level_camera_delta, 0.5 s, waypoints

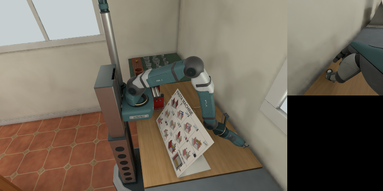R 515 811 540, 67 68 30, 41 0 -91, 23, tips 15 20 124, 15 73 125, 6 44 74. Base. Camera 865, -5 62 78, 100 8 0

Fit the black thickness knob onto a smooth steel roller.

R512531505501500496499t500500500i500500500m500500500 B500500500
